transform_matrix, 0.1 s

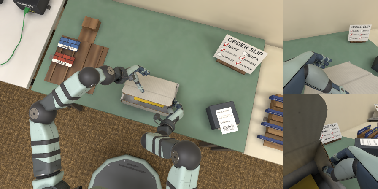R 561 -111 110, 74 40 -54, 49 -87 2, 1, tips 16 35 103, 17 50 107, 4 48 106, -11 43 101. L 582 27 246, -21 -70 -68, -94 -4 33, 80, tips 13 7 104, 17 -85 105, 3 -86 105, -10 -85 102. Base. Camera 311 -51 1190, 22 8 -97, 28 -96 -1
right matrix: 0.461 0.486 0.742 0.561 0.272 -0.874 0.403 -0.111 0.844 0.016 -0.535 0.110; gripper: 0.001; thumb: 0.016 0.035 0.103; index: 0.017 0.050 0.107; middle: 0.004 0.048 0.106; ring: -0.011 0.043 0.101
left matrix: 0.256 -0.944 -0.207 0.582 -0.710 -0.039 -0.703 0.027 0.656 0.327 -0.680 0.246; gripper: 0.080; thumb: 0.013 0.007 0.104; index: 0.017 -0.085 0.105; middle: 0.003 -0.086 0.105; ring: -0.010 -0.085 0.102
base: 0.000 0.000 0.000

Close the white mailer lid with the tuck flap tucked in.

right matrix: 0.466 0.491 0.736 0.561 0.270 -0.871 0.411 -0.112 0.843 0.007 -0.538 0.107; gripper: 0.000; thumb: 0.017 0.047 0.098; index: 0.017 0.037 0.103; middle: 0.004 0.045 0.105
left matrix: 0.229 -0.940 -0.255 0.589 -0.764 -0.011 -0.645 0.008 0.603 0.342 -0.721 0.237; thumb: 0.013 0.007 0.105; middle: 0.003 -0.085 0.105
